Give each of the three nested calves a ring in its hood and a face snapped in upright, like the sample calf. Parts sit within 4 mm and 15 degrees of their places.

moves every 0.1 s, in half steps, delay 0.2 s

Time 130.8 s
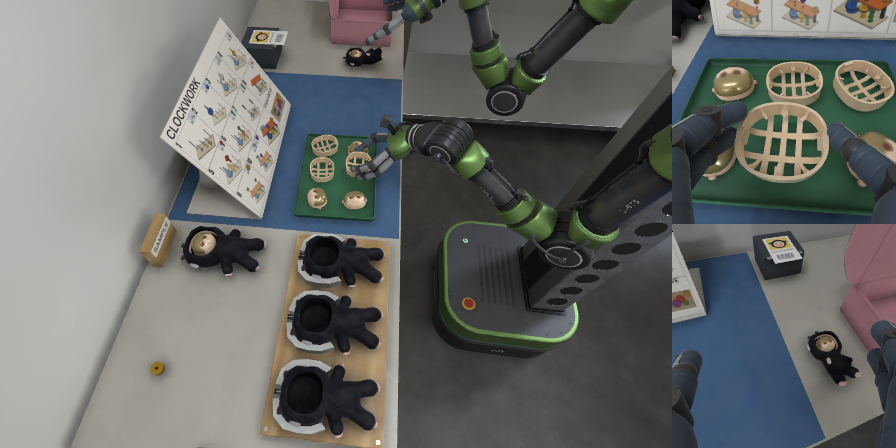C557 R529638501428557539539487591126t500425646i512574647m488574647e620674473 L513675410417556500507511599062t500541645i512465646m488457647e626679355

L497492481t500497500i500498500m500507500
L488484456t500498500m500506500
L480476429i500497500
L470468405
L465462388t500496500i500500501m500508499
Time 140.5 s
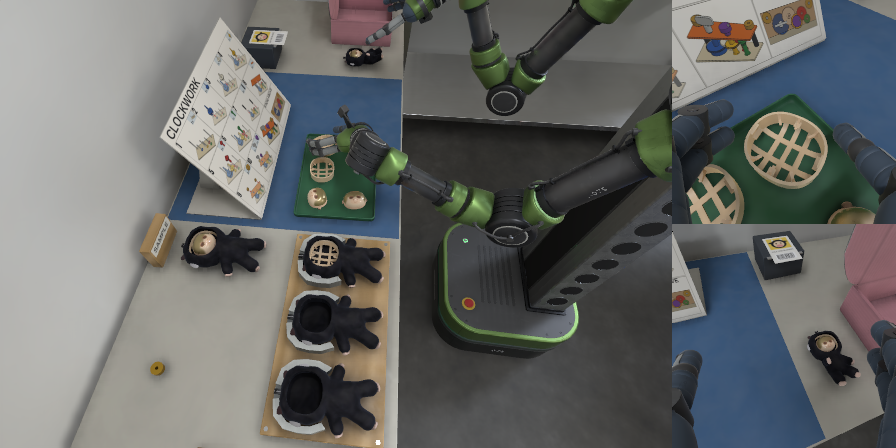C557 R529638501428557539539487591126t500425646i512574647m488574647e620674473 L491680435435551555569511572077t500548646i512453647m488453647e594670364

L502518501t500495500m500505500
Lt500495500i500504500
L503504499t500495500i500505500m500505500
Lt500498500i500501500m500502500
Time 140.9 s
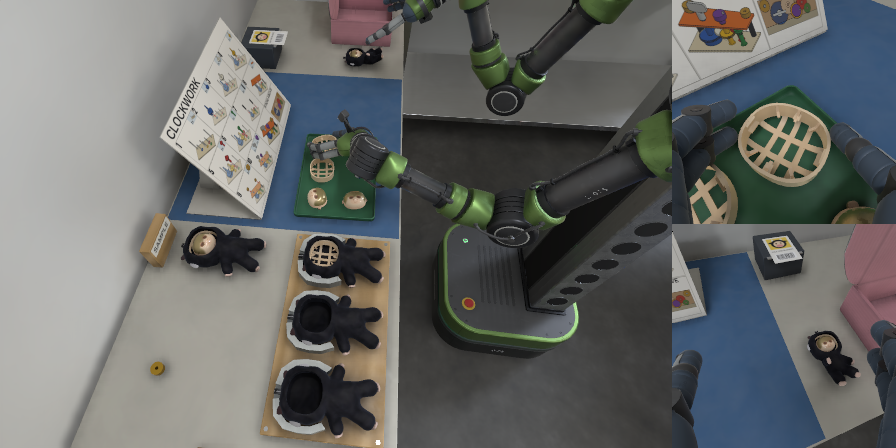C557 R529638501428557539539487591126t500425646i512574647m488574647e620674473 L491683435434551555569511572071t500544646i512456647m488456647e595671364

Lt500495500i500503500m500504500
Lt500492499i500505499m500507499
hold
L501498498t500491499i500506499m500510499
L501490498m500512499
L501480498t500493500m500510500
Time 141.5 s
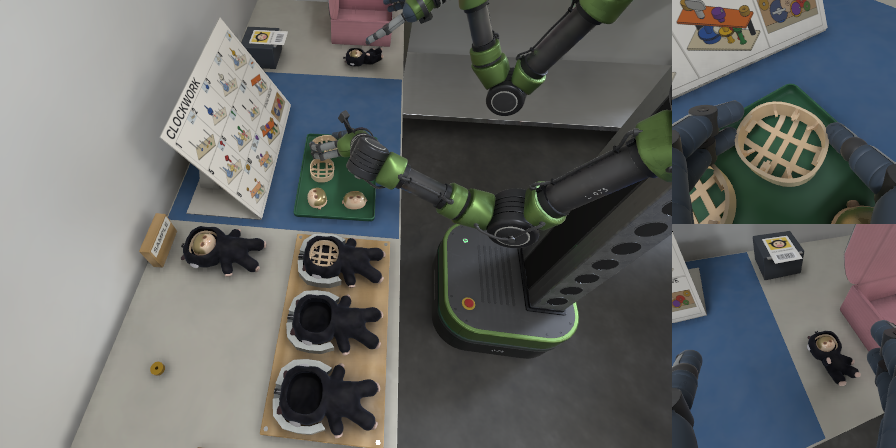C557 R529638501428557539539487591126t500425646i512574647m488574647e620674473 L491684435434551555569511572064t500541645i512462646m488457646e596671364

L501464498t500495500i500500501m500508500
L503454499t500497500i500498501m500507500
L503454499t500498500i500497501m500507500
L500462500i500497500m500506500
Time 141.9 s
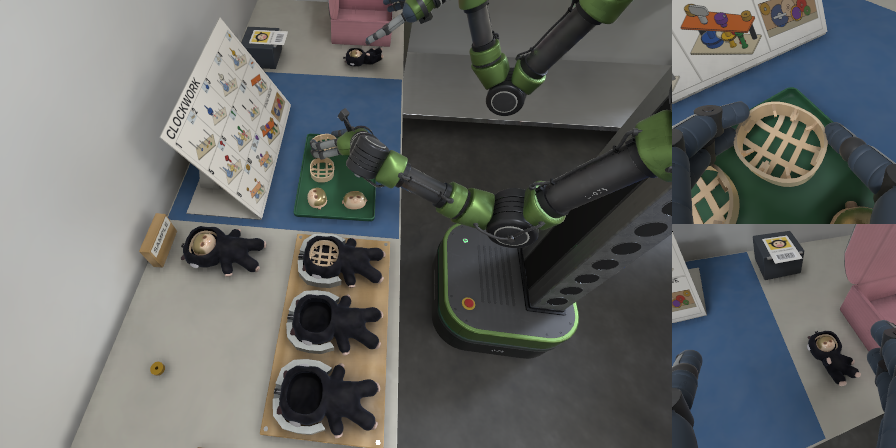C557 R529638501428557539539487591126t500425646i512574647m488574647e620674473 L491681435434551555569511572062t500540645i512465646m488456647e595671364

L500476500t500498500
Lt500497500i500499500m500508500
Lt500495500i500502500m500509500
Lt500493499i500503499m500510499
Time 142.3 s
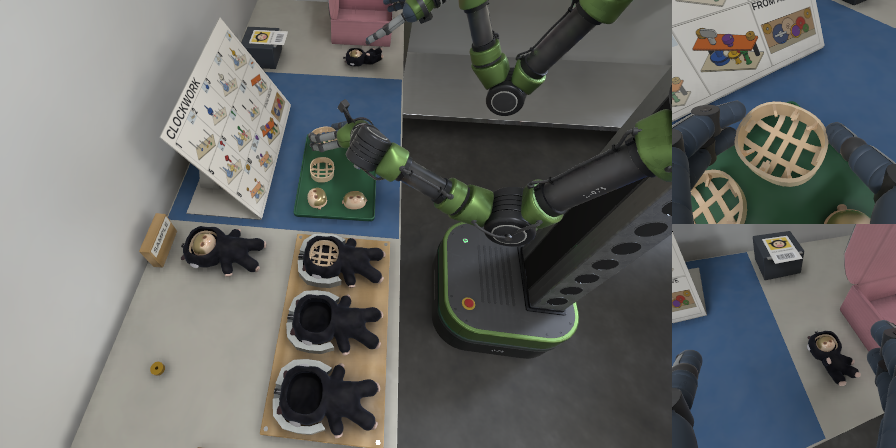C557 R529638501428557539539487591126t500425646i512574647m488574647e620674473 L491675435434551555569511572064t500541646i512462647m488457647e594670364

Lt500492499
Li500502500
L502498490500498500500t500495499i500499500m500508499
L501496477500496500500t500497500m500507500
L501492451500490500500i500497500m500506500
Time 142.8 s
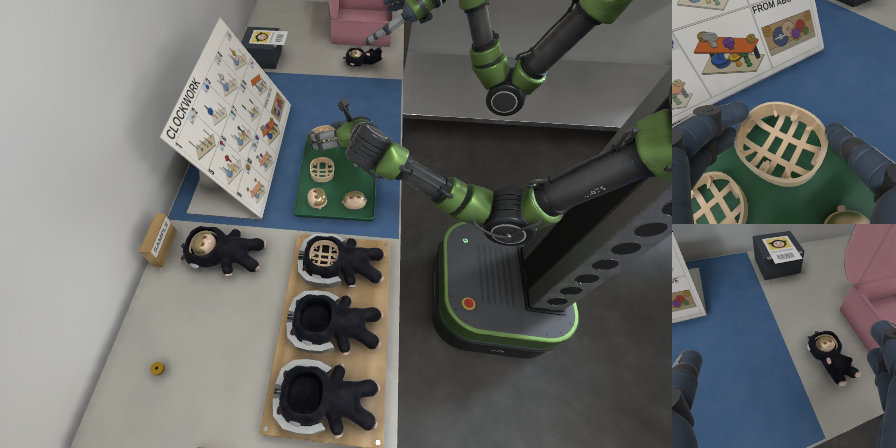C557 R529638501428557539539487591126t500425646i512574647m488574647e620674473 L491675435434551555569511572062t500540645i512465646m488457647e593670365

L501488420500484500500t500498500
L499482393500478500500t500497500
L498480376500476500500t500495499i500501500m500509499
L497478367500474500500t500493499i500503500m500510499
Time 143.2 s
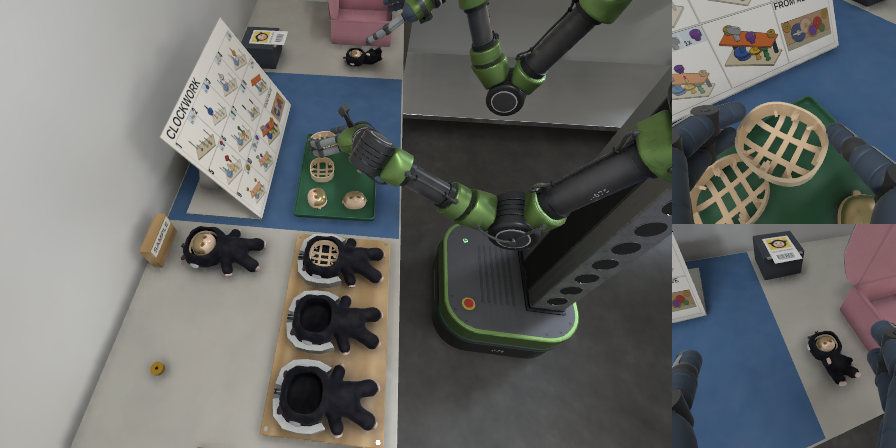C557 R529638501428557539539487591126t500425646i512574647m488574647e620674473 L491674427431551551565511576064t500541645i512463646m488457647e595671362

L497480362500474500500
L497480362500472500500m500508500
L497480362500472500500t500495500i500500501
L497478362500472500500t500496500i500498500m500507500
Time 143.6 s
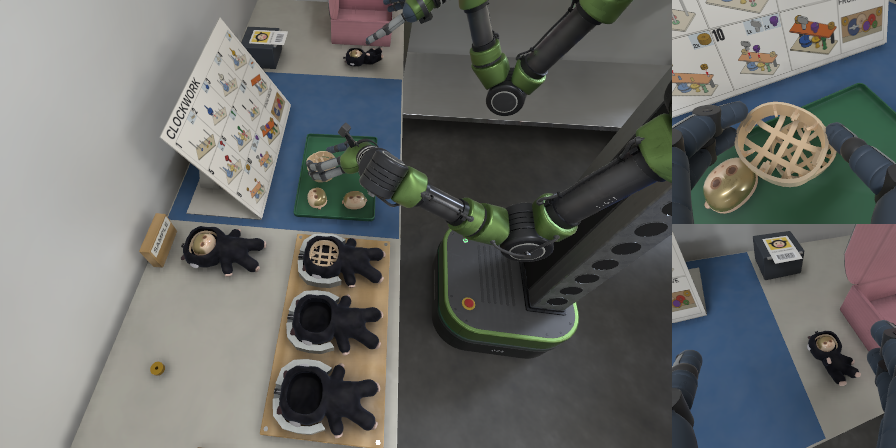C557 R529638501428557539539487591126t500425646i512574647m488574647e620674473 L490670405425551541553511584063t500541645i512465646m488457647e600674356

L498478360500472500500t500497500m500506499
L498480360500472500500t500498500i500498500m500506500
L497482362498472499500t500497500
L497484362498472499500t500496500m500508500
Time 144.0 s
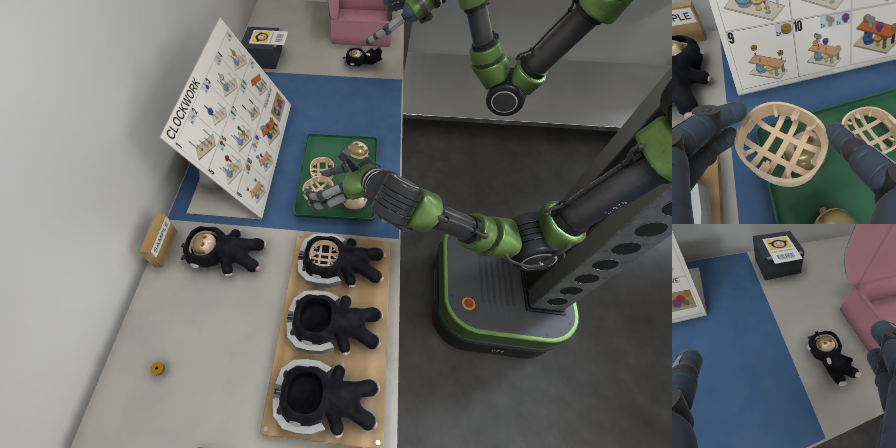C557 R529638501428557539539487591126t500425646i512574647m488574647e620674474 L489667382419551529540511591064t500541645i512463646m488457647e604675351

L497488362497472501500t500494500i500501500m500509500
L498492360499472502500i500502500
L498496360500474500500
L498498360500474500500
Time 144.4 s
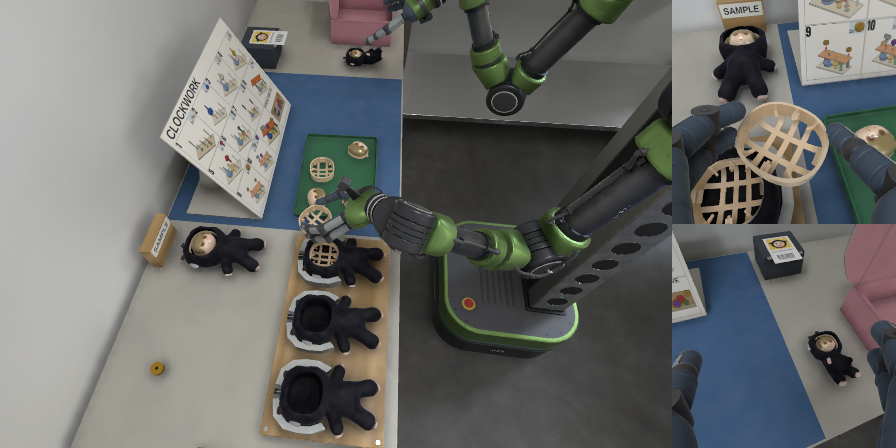C557 R529638501428557539539487591126t500425646i512574647m488574647e620674473 L488665360416552516526511596064t500541645i512463647m488457647e605675347

L496500360500472500500m500508500
L495500361500472500500t500496500i500499500m500507500
L495498361500472500500m500507499
L497498362498472499500t500497500
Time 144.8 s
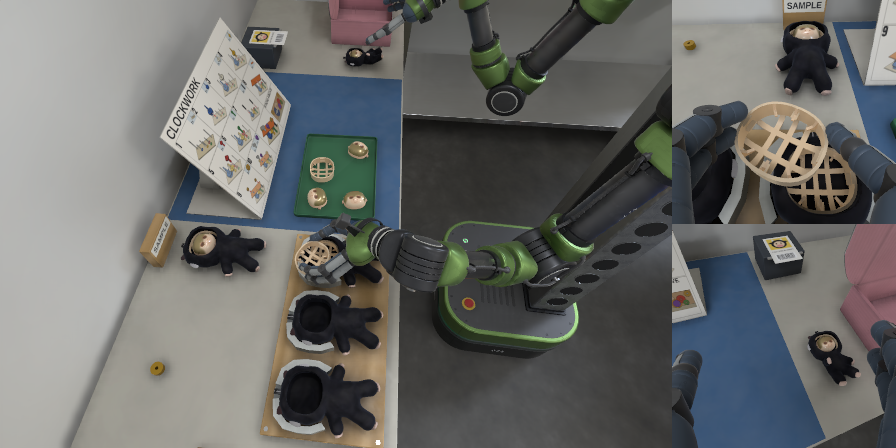C557 R529638501428557539539487591126t500425646i512574647m488574647e620674474 L487665337414552504511511599063t500541645i512464647m488457647e605675342

L498498360497472501500i500499500
L497500362497472501500
L495500366500472500500t500495500m500508500
L497502373500472500500i500501500
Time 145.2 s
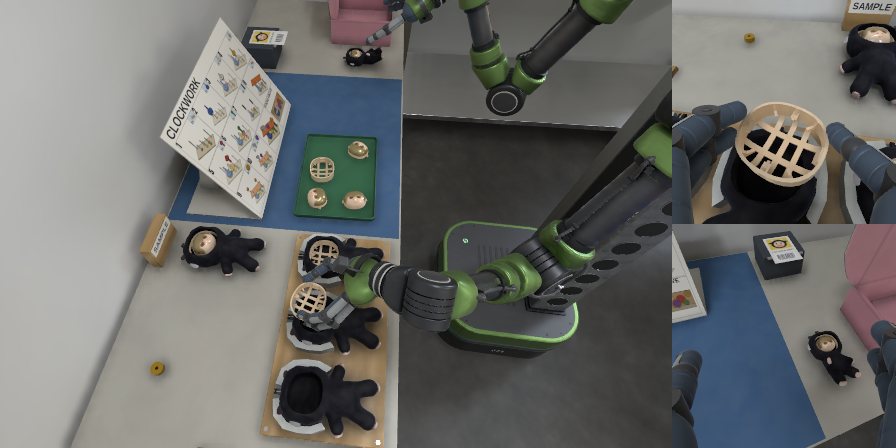C557 R529638500428557539539487591126t500425646i512574647m488574647e620674473 L486665314415551491496512599064t500541646i512463647m488457647e603673337

L497504382500472500500
L499508393500472500500t500494499
L497508403500474500500
L499508419500476500500m500507499
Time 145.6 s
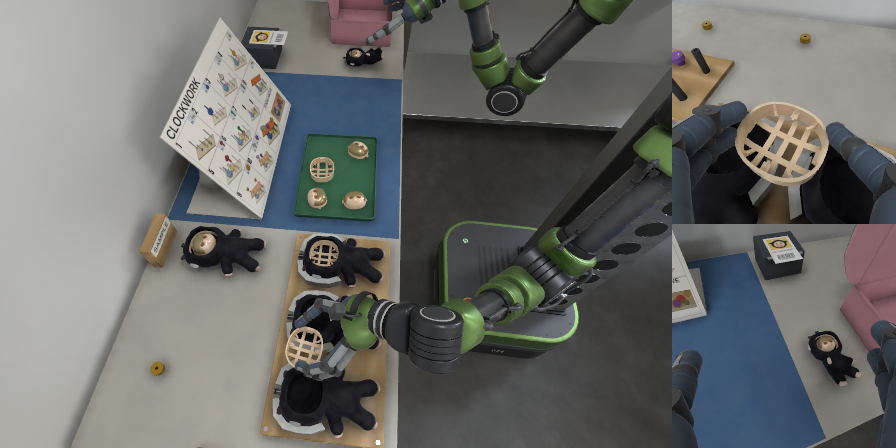C557 R529638500428557539539487591126t500425646i512574647m488574647e620674473 L485666295417552480483511598064t500541646i512463647m488457647e600671331

L499504439500482500500t500496500
L501502461497488501500t500497500i500499500
L501500481m500506500
Lt500497500i500498500
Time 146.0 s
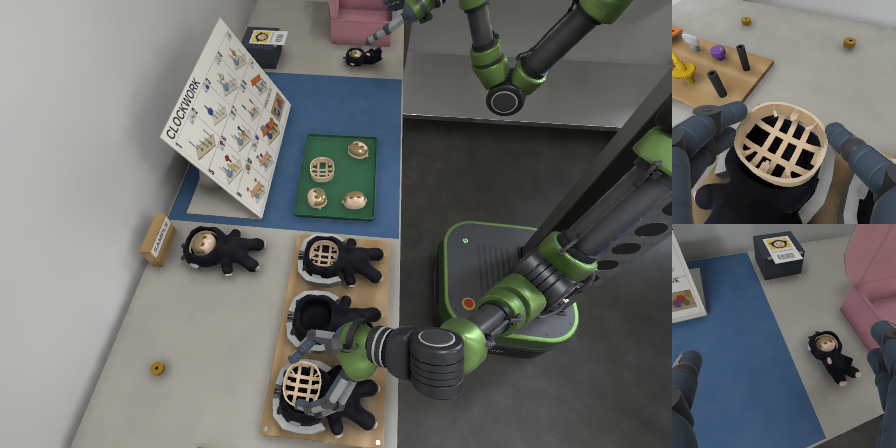C557 R529638500428557539539487591126t500425646i512574647m488574647e620674473 L484667280421552468469511595063t500541645i512464647m488457647e599670328

Li500499500m500506500
L502498501t500496500m500508500
L502498501t500495500i500501500m500509500
Lt500493499i500502499m500509499
Li500502500
hold
L503498503t500495500m500508500
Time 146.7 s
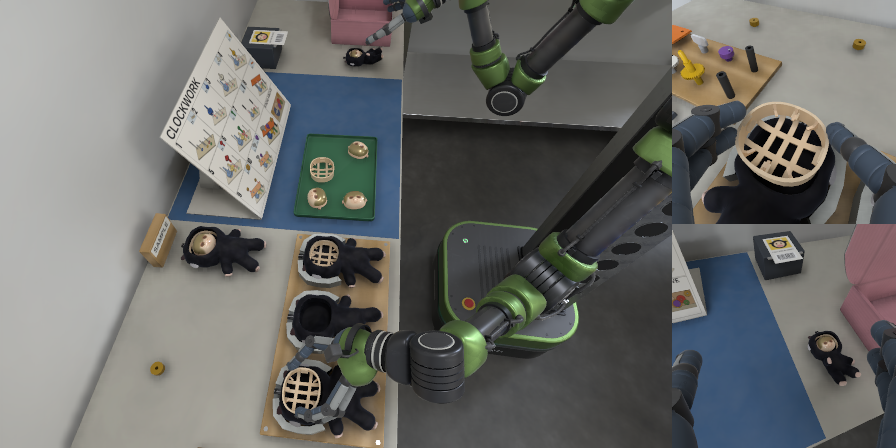C557 R529638500428557539539487591126t500425646i512574647m488574647e620674473 L484667278421551466468512594063t500541646i512464646m488457647e599670327

Lt500497500i500499500m500507500
Lt500498500i500498500m500506500
Lt500498500i500497500
hold
Lt500496500i500499500m500508500
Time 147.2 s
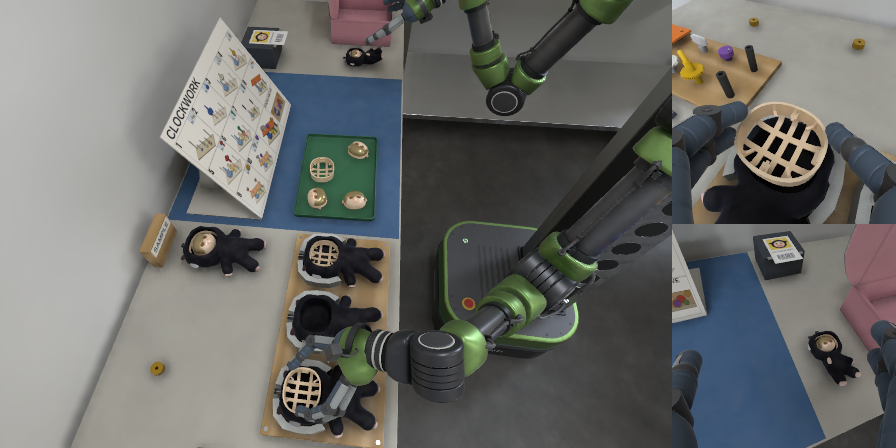C557 R529638500428557539539487591126t500425646i512574647m488574647e620674473 L484667278421551466468512594064t500541646i512463646m488457647e599670327

Lt500493499i500503500m500510499
L502506501t500492499m500510499
L502516501
L502532501t500494500i500501500m500508500
L502542501t500496500i500499500m500507500
L502546501t500497500i500498500
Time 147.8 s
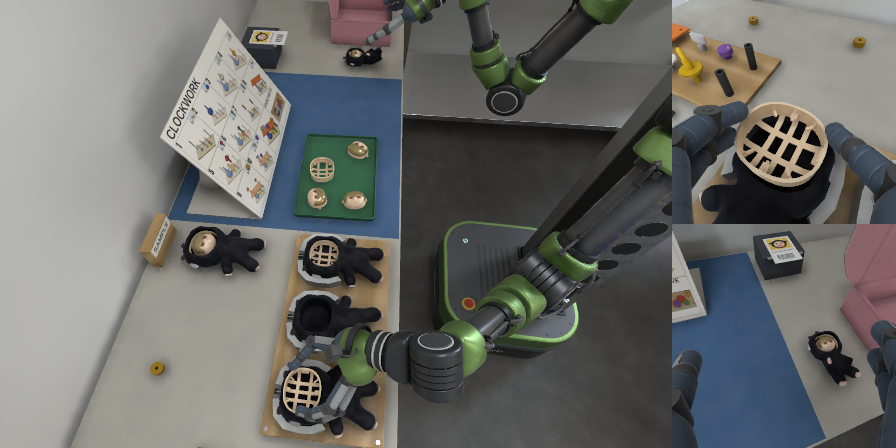C557 R529638500428557539539487591126t500425646i512574647m488574647e620674473 L484669278421551466468512594062t500540645i512465646m488457647e599670327

L502542501t500498500i500497500m500506500
L502532501t500497500
L502522501
L501510503t500499500i500497500m500503500
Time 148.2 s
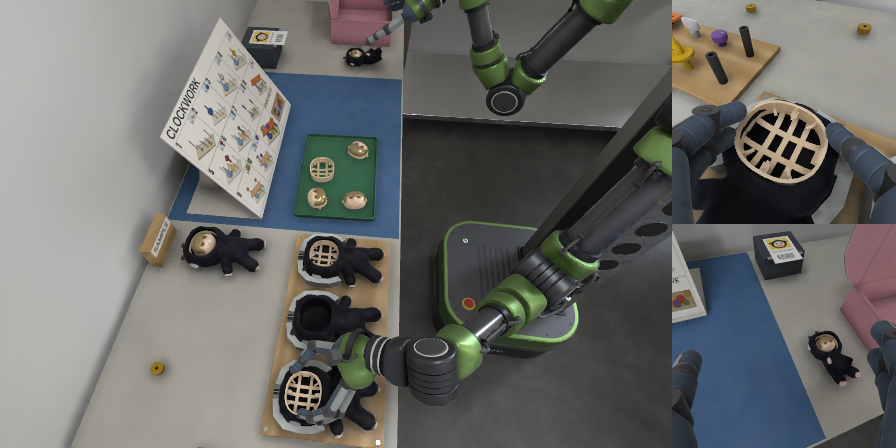C557 R529638500428557539539487591126t500425646i512574647m488574647e620674473 L484676278421551466468512594064t500541646i512463646m488456647e601671329

Lt500505500i500492500m500498500
Lt500508500i500490500m500495500
L501496503t500509500i500491500m500495500
L501488503t500508500i500495500m500495500
